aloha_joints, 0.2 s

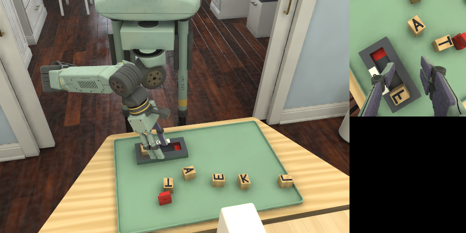R joints 64 101 -63 119 -62 87 -9, 627 65 82, 11 34 -93, 95 -32 -1, 48. Torso joints 565. Base. Camera 1259 126 750, -76 -2 -65, -2 100 0
[1.112, 1.762, -1.093, 2.071, -1.089, 1.520, -0.164, 0.40, 0.565, 0.000, 0.000, 0.000]

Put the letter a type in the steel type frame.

[1.010, 1.930, -1.182, 2.079, -1.200, 1.377, 0.386, 0.40, 0.565, 0.000, 0.000, 0.000]
